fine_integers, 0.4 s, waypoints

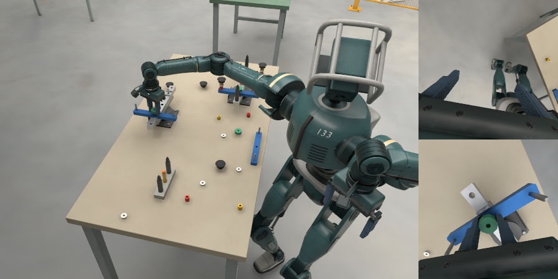R 403 -637 116, -1 0 -100, 38 -92 0, 33. L 289 299 344, 0 0 -100, 0 -100 0, 110. Base. Camera 858 547 1065, -40 -63 -67, -85 53 1
40303,-63749,11648,30784,6143,-110,3271,28908,29942,34386,-31409,-5,-5,11000,0,0,0

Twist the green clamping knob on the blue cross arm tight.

40337,-63649,11753,31326,-1304,24,0,28914,29993,34364,-31419,-7,-8,11000,-15,4,-1
